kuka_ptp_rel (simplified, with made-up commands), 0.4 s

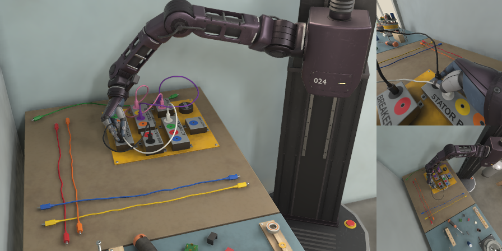R joints 136 62 127 72 -102 -63 -79, 339 -587 40, 36 54 -76, 82 -57 -2, 0, tips 19 42 101, 12 58 108, 5 38 53, -9 36 47, -18 35 42. Torso joints 571. Base. Camera 1417 -104 829, -81 -21 -55, -24 97 -1

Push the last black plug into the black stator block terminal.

PTP_REL {A1 0.20, A2 -0.29, A3 -0.36, A4 0.23, A5 0.13, A6 -0.14, A7 0.03}
GRIP(0.4)
SET_thumb({thumb_x -0.6, thumb_y -3.9, thumb_z 2.3})
SET_index({index_x -1.5, index_y 4.5, index_z 3.0})
